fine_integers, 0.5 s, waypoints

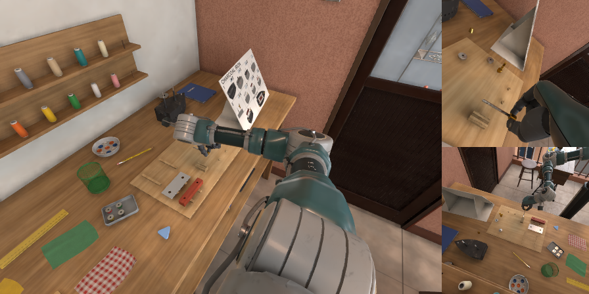R 421 -530 128, -1 0 -100, 0 -100 0, 0, tips 15 38 124, 16 59 125, 7 45 63, -10 43 56, -22 42 51. Base. Head -60 45. Camera 93 -77 710, 36 -61 -71, -86 -51 0
42083,-53021,12809,31384,-68,-184,0,1503,3767,12400,1613,5886,12526,653,4468,6278,-995,4323,5579,-2186,4151,5110,0,0,0,-10393,7793

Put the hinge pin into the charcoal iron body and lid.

42093,-53086,21767,31406,-75,-223,0,1694,5120,11902,1828,4469,12025,646,4486,6347,-1005,4354,5551,-2148,4157,5128,2,-19,-1,-10386,7795
